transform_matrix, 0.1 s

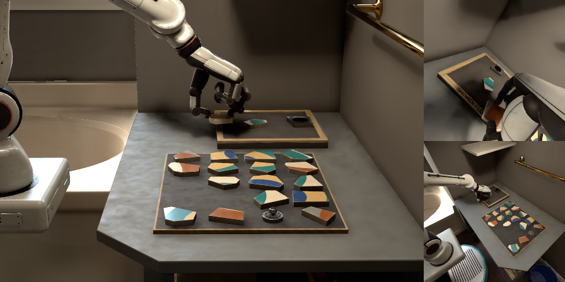R 568 191 59, -1 -1 -100, 98 18 -1, 26, tips 24 34 155, 23 100 157, 9 63 89, -14 60 80, -31 59 73. Base. Camera 520 -1418 535, 2 95 -32, 100 -2 0
matrix: -0.180 0.984 -0.007 0.568 0.984 0.180 -0.011 0.191 -0.010 -0.009 -1.000 0.059; gripper: 0.026; thumb: 0.024 0.034 0.155; index: 0.023 0.100 0.157; middle: 0.009 0.063 0.089; ring: -0.014 0.060 0.080; little: -0.031 0.059 0.073
base: 0.000 0.000 0.000

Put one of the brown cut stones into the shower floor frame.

matrix: -0.348 0.937 -0.001 0.574 0.937 0.348 0.006 0.211 0.006 0.001 -1.000 0.060; gripper: 0.011; thumb: 0.024 0.049 0.150; index: 0.026 0.085 0.152; ring: -0.014 0.061 0.079; little: -0.030 0.059 0.073
